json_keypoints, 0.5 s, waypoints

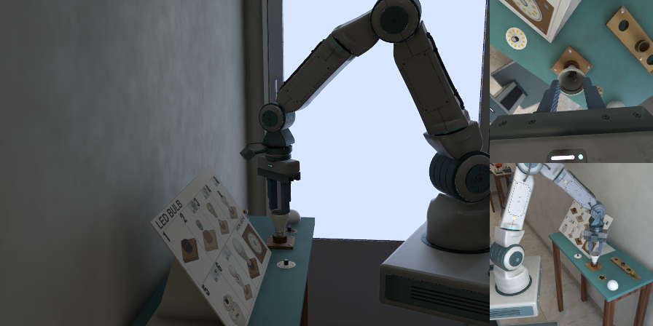R 457 130 860, -1 0 -100, 93 -37 -1, 37. Camera -215 1297 1276, 54 -81 -22, -84 -55 -3
{"arm": {"points": [458.3, 130.5, 980.1, 430.7, 140.9, 860.3, 483.8, 119.9, 859.9]}}

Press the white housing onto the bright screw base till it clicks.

{"arm": {"points": [457.9, 130.2, 957.7, 430.1, 140.6, 838.0, 483.2, 119.5, 837.5]}}
